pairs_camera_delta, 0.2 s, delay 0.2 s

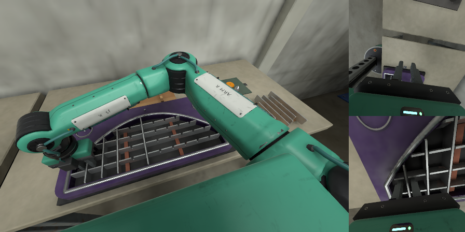R -300 170 447, -1 64 76, 96 -22 19, 22. L -564 54 264, 0 64 77, -29 -74 61, 22. Base. Head -17 50. Camera 1345, 0 -64 -77

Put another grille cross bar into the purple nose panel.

R: position x=+0 y=-8 z=-9 | L: position x=+0 y=+0 z=+0 | base forward=+0 left=+0 turn_left=+0.0
